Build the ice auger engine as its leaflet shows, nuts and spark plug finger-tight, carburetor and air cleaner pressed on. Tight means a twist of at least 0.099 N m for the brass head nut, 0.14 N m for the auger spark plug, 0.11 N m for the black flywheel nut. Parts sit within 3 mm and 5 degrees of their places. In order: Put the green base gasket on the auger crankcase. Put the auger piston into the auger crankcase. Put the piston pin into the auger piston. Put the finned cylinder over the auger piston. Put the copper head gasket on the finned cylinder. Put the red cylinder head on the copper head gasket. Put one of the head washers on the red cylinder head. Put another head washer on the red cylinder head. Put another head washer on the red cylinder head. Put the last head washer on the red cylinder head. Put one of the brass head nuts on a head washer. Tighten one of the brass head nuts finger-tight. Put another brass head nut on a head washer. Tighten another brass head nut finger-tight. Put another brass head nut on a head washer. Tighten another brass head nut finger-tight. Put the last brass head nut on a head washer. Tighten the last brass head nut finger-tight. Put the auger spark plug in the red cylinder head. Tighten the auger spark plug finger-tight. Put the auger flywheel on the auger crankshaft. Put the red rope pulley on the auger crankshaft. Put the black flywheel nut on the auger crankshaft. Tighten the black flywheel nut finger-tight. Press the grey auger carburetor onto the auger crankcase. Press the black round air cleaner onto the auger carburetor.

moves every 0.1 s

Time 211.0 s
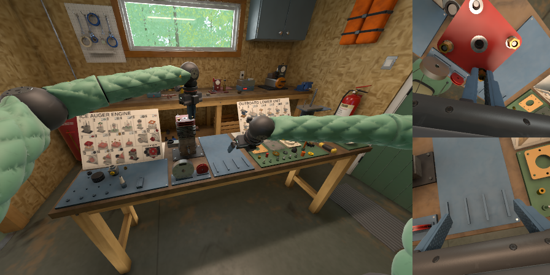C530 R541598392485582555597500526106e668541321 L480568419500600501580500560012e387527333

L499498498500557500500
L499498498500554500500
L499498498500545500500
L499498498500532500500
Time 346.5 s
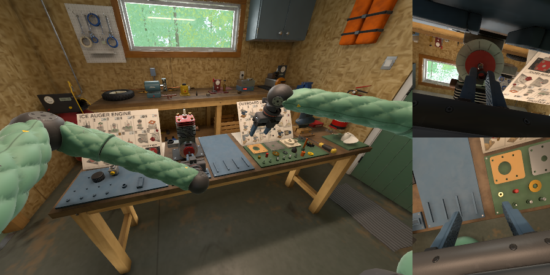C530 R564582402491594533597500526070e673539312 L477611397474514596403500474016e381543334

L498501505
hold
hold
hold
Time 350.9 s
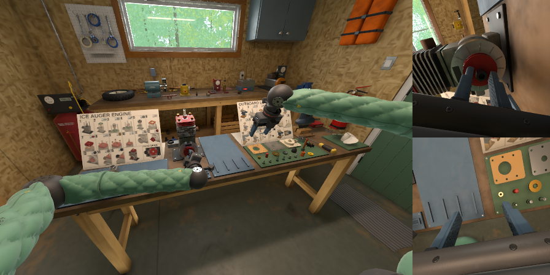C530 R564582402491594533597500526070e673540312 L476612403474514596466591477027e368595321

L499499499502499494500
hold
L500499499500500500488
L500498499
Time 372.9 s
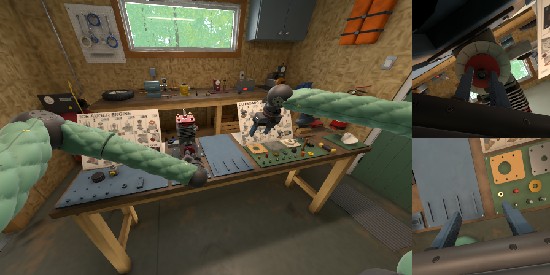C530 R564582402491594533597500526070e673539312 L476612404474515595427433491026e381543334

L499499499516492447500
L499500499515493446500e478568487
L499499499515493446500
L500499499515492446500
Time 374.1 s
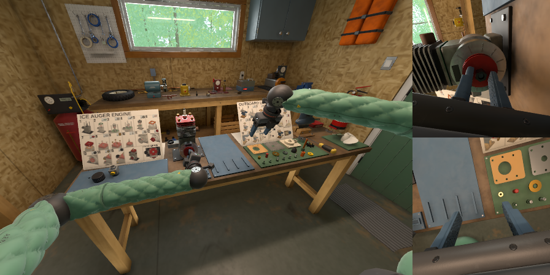C530 R564582402491594533597500526070e673539312 L476613404474514595470593478026e369609316

L499498499501500500488
hold
hold
hold
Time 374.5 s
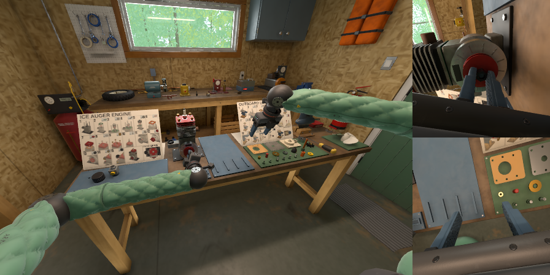C530 R564582402491594533597500526070e673539313 L476613404474514596470593479018e369609316

L500499499499501503500
L500499499494504522500e498473512
L500499499489506542496
L500499499486507552500e501440523
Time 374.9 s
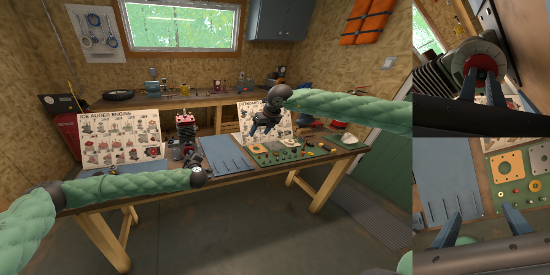C530 R564582402491594533597500526070e673539313 L476612404474513596435571472017e368598320

L500499499485508554500
L500499499485509554500e509434521
L500498499486509555500
L500498499486508555500
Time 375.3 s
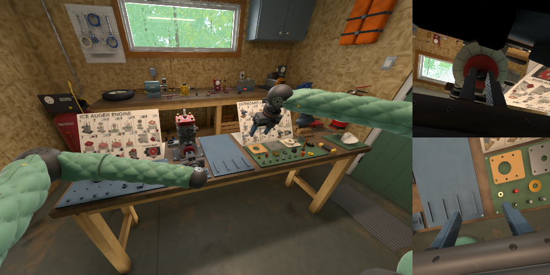C530 R564582402491594533597500526070e673539313 L476612404474514596403496475017e371570328

Re498500504 L500498499486508555500e525433517
L500498499486509554500
L500498500485509554500
L501498500485509554500
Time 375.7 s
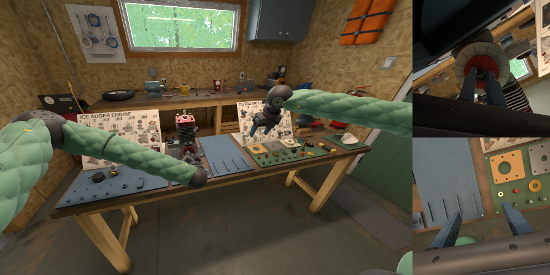C530 R564582402491594533597500526070e673540313 L476613404474514595436424493017e382543334

L501498500486509555500
L501498500486509555500e554436505
L501498499486508552500
L501498499488507543500
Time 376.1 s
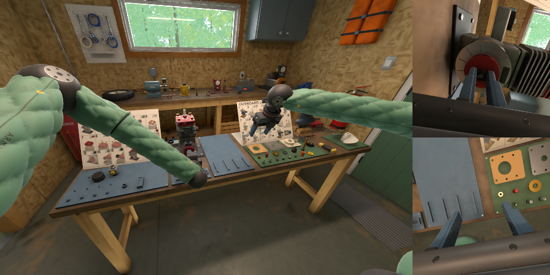C530 R564582402491594533597500526070e673540313 L475612404474513596508402516017e402515336

L501498499491506531500
L501499499495503517500
hold
hold
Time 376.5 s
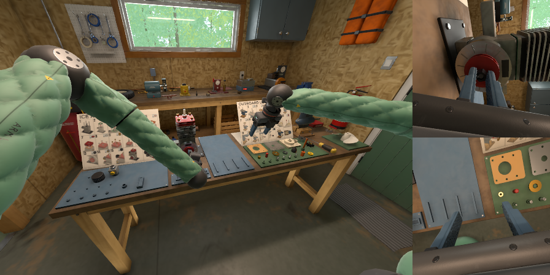C530 R564582402491594533597500526070e673540313 L475612404474514596530407521017e412506335

L501499499500501499510
L501499499500501499509
hold
hold
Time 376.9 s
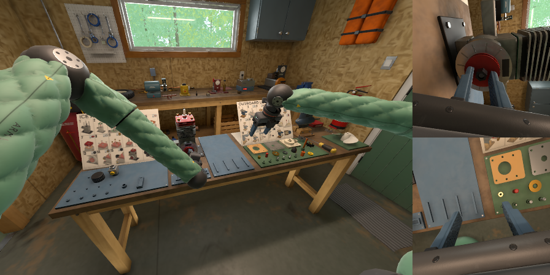C530 R564582402491594533597500526070e673540313 L476612404475514596530407521026e412506335

L500498499501499496500
L499498499506497478500
L499499499511494458500
L498500499513493447500
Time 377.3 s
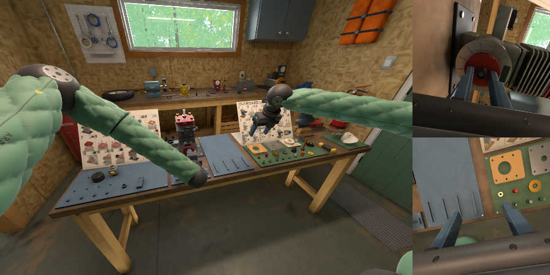C530 R564582402491594533597500526070e673540313 L476612404474514596489401512026e401515336

L498499499515492445500
L499499499515492446500
L500499499515492446500
L500498499516492445500
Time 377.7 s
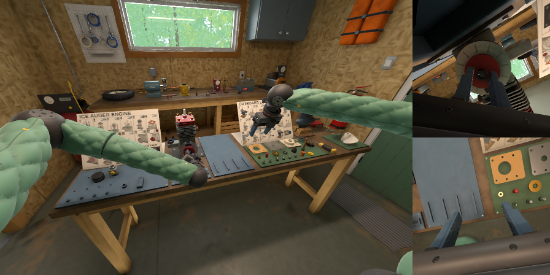C530 R564582402491594533597500526070e673540312 L476612404474515596421440488026e381542334

L499499499516492445500
L499499499515493446500e479569487
L499499499515492445500
L500499498516492445500
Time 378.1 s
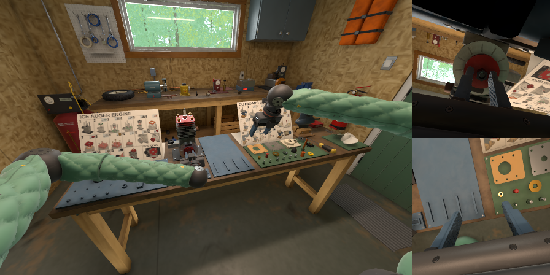C530 R564582402491594533597500526070e673540312 L476612404474515595406517472026e371571328

L499500498516492445500e492570481
L499499499516492445500
L499498499515492447500e501562480
L499499499512494456500
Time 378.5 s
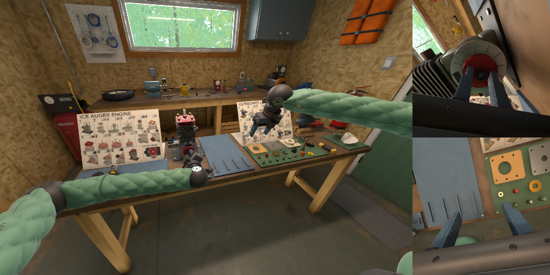C530 R564582402491594533597500526070e673540312 L476612404474515595451583474026e368599320

L500498499509496469500
L500499499506497483500
hold
hold
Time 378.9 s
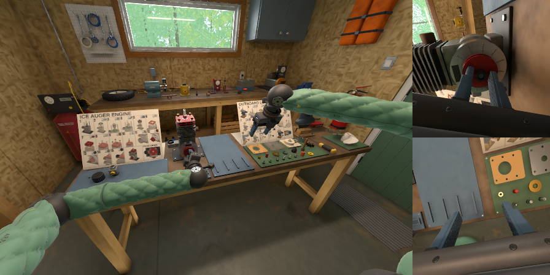C530 R564582402491594533597500526070e673540313 L476613404474514596470593478026e369609316

L499498499500500500488
hold
hold
hold
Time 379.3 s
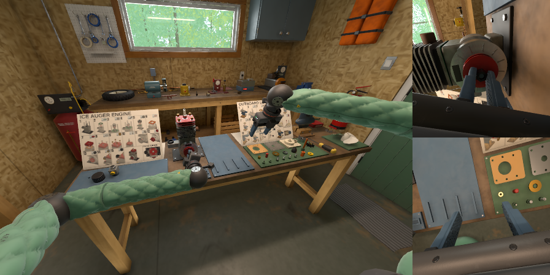C530 R564582402491594533597500526070e673540313 L476612404474514596471593478018e369609316

L500499498499501504500
L500499498494504522496
L500499498489506542500e498451520
L500499498486507552500
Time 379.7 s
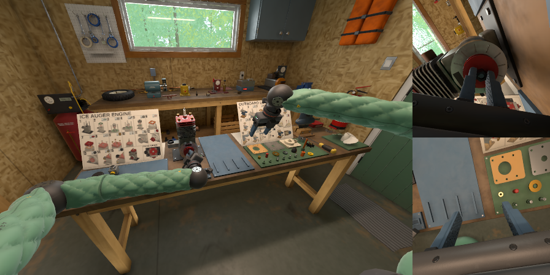C530 R564582402491594533597500526070e673540313 L476612404474513596435570472017e368598320

L500499499485508554500e504437522
L500498499485508554500
L500498499486508553500e512435519
L500498499486509554500
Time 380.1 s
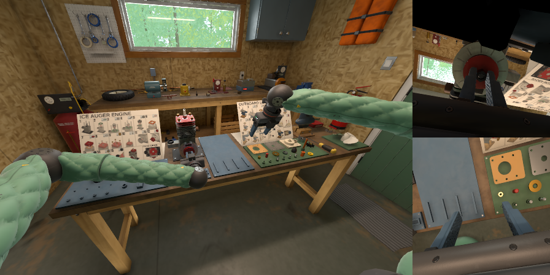C530 R564582402491594533597500526070e673540313 L476613404474514596403496474017e371571328

L500498499486509555500
L500498499486509555500e530432515
L501498499486509554500
L501498499486509553500
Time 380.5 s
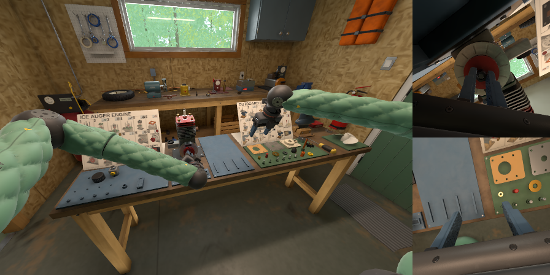C530 R564582402491594533597500526070e673540313 L475613404474513596437423494017e382542335

L501498499486508553500
L501498499485508553500
L501498499486508551500
L501498499489507542500
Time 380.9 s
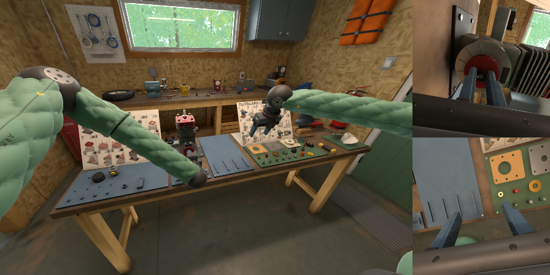C530 R564582402491594533597500526070e673540313 L475613404474514596501401514017e401516336

L501498499491505530510
L501499499495503516509
hold
L500499499
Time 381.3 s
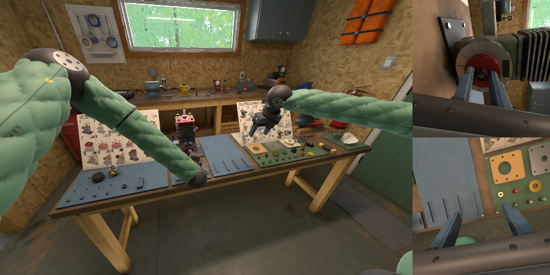C530 R564582402491594533597500526070e673540313 L475613404474514596530407521026e411507336

L500498499501500496500
L501498498506497478500
L500499498511494458500
L498500499514493447500
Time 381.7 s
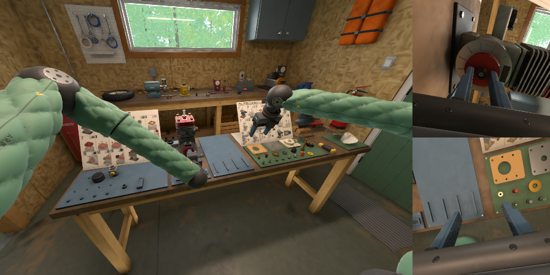C530 R564582402491594533597500526070e673540313 L475613404474514596489401512026e401516336

L498499500515492445500
L499498499515492445500
L501498499515492446500
L500499499516492445500e467571491
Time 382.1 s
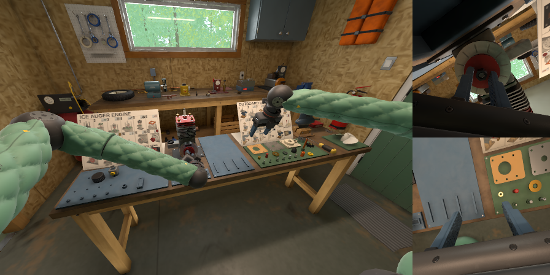C530 R564582402491594533597500526070e673540312 L476613404474515595428432491026e381543334

Re497499504 L499499499516492445500
L499499499516493445500
L500497499514493450500
L499501498509495467500
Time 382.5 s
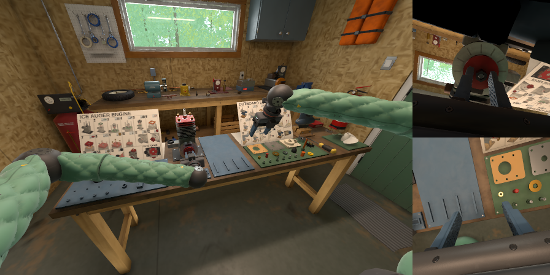C530 R564582402491594533597500526070e673539312 L476613404474515595404506473026e371571328

hold
L501498499502500498500
hold
hold
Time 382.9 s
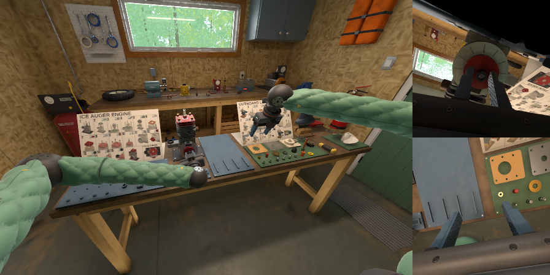C530 R564582402491594533597500526070e673539312 L476612404474514596406517472026e370575327

L499498499500500500482
hold
hold
hold
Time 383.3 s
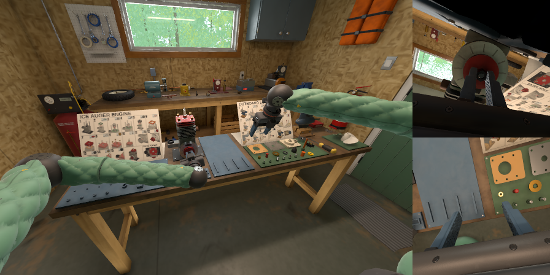C530 R564582402491594533597500526070e673539312 L476612404474514596406517472016e370575327

L500499499499501504500
L500499499495504522500
L500499499489506542500e517447515
L500499499486508552500
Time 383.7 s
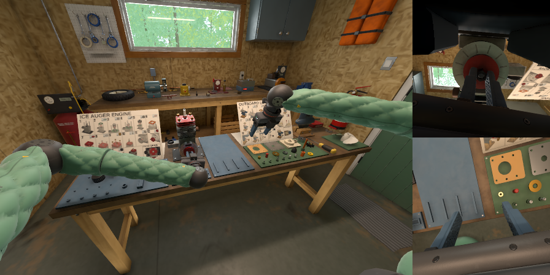C530 R564582402491594533597500526070e674540312 L476613404473514595406475477016e373564330

L501499499485509555500
L500499499485510554500
L500499499485510553500
L500498499487509547500e538442506
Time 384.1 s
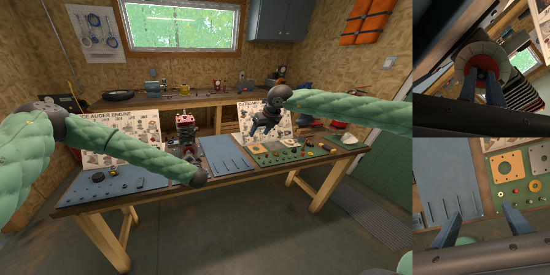C530 R564582402491594533597500526070e673539313 L476613404474513596450413498017e385537335

L500498499489507538500
L500498499493504523500
hold
L499499499498501503500
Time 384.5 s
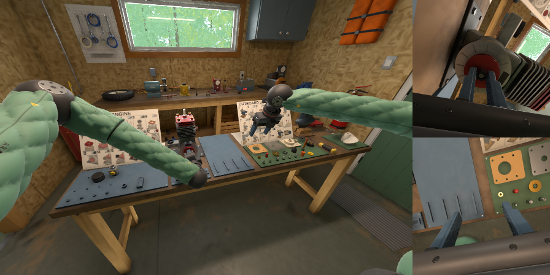C530 R564582402491594533597500526070e673539313 L475612404474513596475403506018e394523336

hold
hold
L499499499499500501510
L499499499499500501508
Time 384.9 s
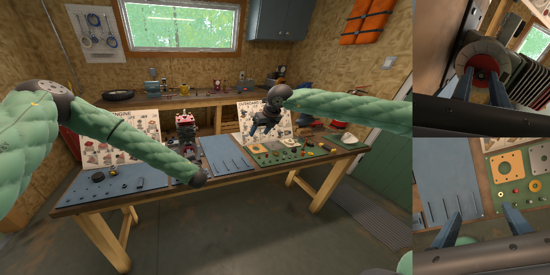C530 R564582402491594533597500526070e673539313 L476612404474513596476403507027e395523336

hold
L500498499
L500498499501500496500
L500498499506497478500
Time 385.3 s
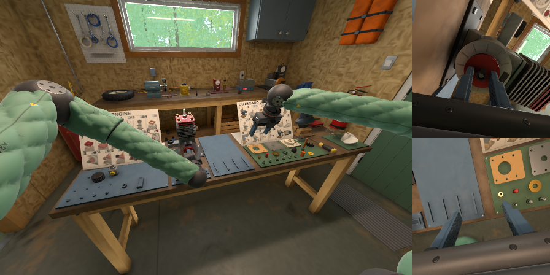C530 R564582402491594533597500526070e673539312 L476612404475513596470405506026e394523336

L499499499511494458500
L498499499513493448500
L498499499514492445500
Re498499503 L499498499515492446500e472570490
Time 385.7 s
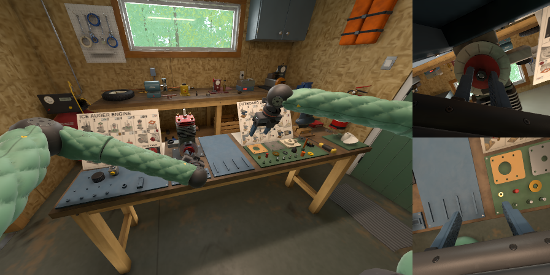C530 R564582402491594533597500526070e673539312 L476612404474515595414452484026e378548333

L500499499516492445500
L500498499516492446500e483569486
L499499498515492447500
L499499499512494456500
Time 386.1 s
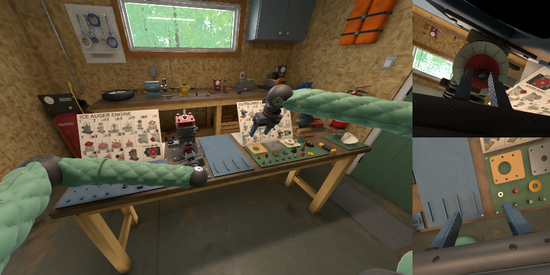C530 R564582402491594533597500526070e673539312 L476613404474515595409529471026e370577327

L499499497509496468500
L502496489506497482500e500522495
L503495481
L499495479499500497500
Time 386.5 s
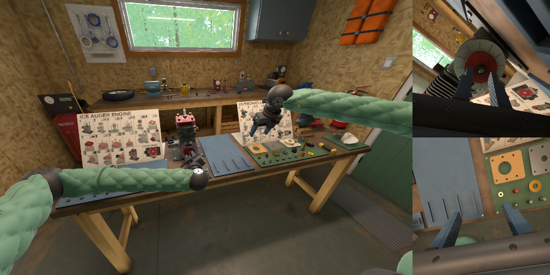C530 R564582402491594533597500526070e673539312 L477612399474514596419551471026e368587324

L490497481496500494500
L478497486493499490500
L469498491490498487500
L465499494488498485500
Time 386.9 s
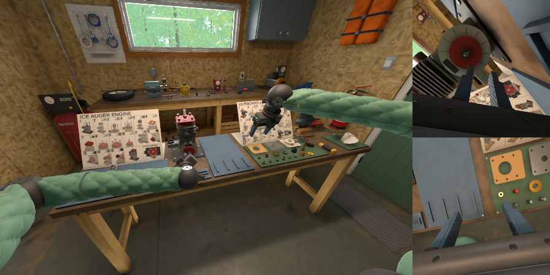C530 R564582402491594533597500526070e673539313 L467611394476530592428559463026e359590316

L465498495488498485512e469502473
L465499494488497485500e470500473
L466499493489496485500e473500474
L465499494488496485500e474501473
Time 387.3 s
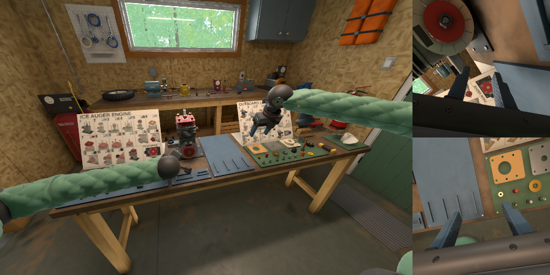C530 R564582402491594533597500526070e674539312 L452611392481550584445566449038e346590304

L464498494488496486500e476499473
L465498493488495487500
L465498493487494486500
L465498493487494487500
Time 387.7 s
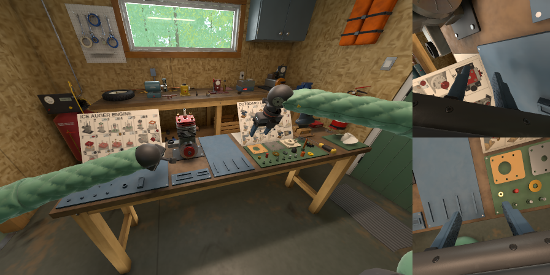C530 R565582402491594533597500526070e674539313 L438611390487568572463564433038e335589292

L465497493487494487500
L464497493487493487500
L465497492487493488500
L465498492486492489500
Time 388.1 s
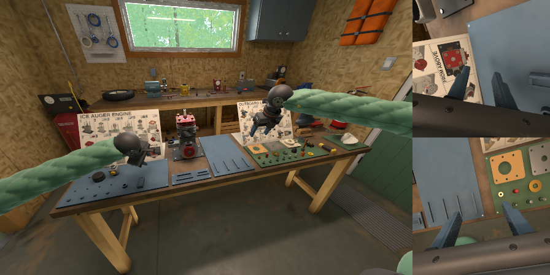C530 R565582402491594533597500526070e674539313 L423610387495582557481555419038e327587281

L466498492486492489500
L465497493486492489500
L465496492486492490500
L466496492486491491500e492494488
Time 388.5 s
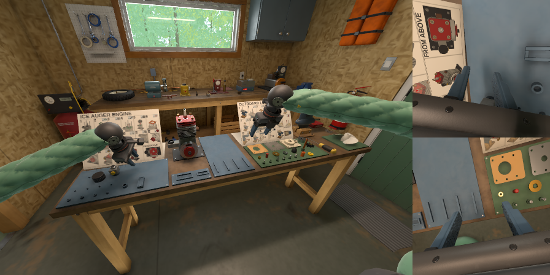C530 R565582402491594533597500526070e674539313 L408610384502592538499538408038e323585273

L465496492486491491500e493494489
L465496492485491491500e495495492
L465496491485491492500e497496495
L466496492485491493500e497496496
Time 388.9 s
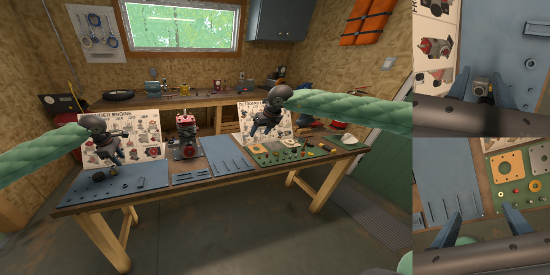C530 R565582402491594533597500526070e674539312 L394608381511598518516517403038e319581268

L468496492486491494500
L474496494489493495500
L482497495492495496500
L491498497
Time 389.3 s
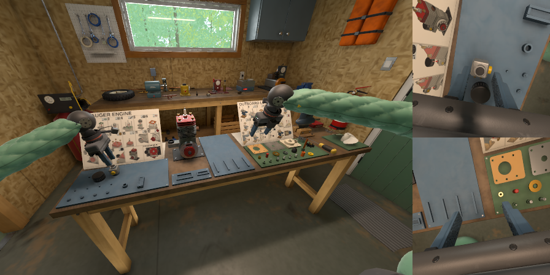C530 R565582402491594533597500526070e674540312 L384607379517598505526500403038e318580266

L497498498498499500500
hold
hold
L499508499501500500500
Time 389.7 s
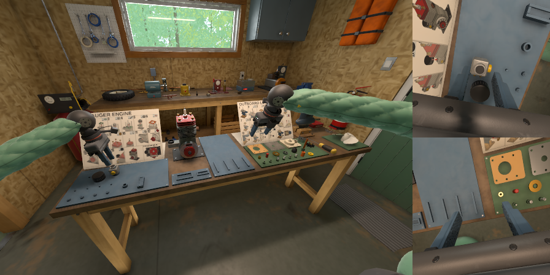C530 R565582402491594533597500526070e674540312 L384608378516599504526500403038e318580266

L499516500
L499518499
L499515499
L499510499
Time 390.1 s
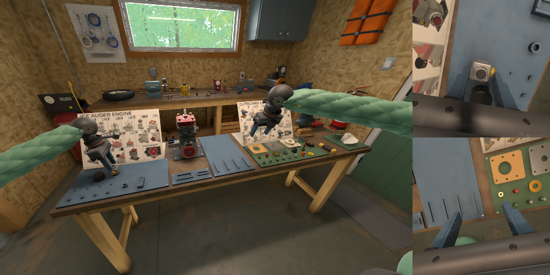C530 R565582402491594533597500526070e674539312 L384615379517599504526500403038e318583265

L500505499
L500501499
hold
L499499499500500500474
hold
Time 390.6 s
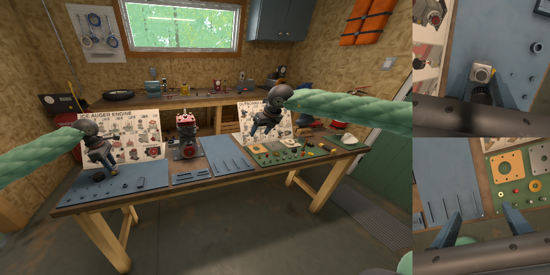C530 R565582402491594533597500526070e674540312 L384616379516599505526500403038e318583265

hold
L500499499
hold
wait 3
L500490499
